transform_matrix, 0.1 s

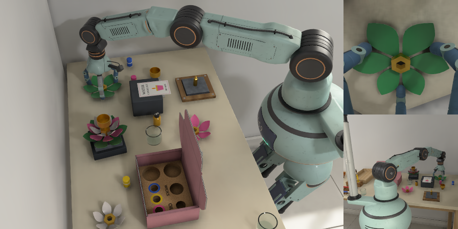R 600 -338 817, -1 0 -100, 90 43 -1, 100, tips 0 -58 147, 50 29 147, -50 29 147. Base. Camera 573 826 1830, -15 -68 -72, -98 20 1
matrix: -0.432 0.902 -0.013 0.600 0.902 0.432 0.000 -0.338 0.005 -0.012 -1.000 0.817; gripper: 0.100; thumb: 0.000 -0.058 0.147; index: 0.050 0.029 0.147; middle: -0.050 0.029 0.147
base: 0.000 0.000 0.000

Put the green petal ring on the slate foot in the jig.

matrix: -0.432 0.902 -0.013 0.600 0.902 0.432 0.000 -0.337 0.005 -0.012 -1.000 0.817; gripper: 0.076; thumb: 0.000 -0.046 0.147; index: 0.040 0.023 0.147; middle: -0.040 0.023 0.147
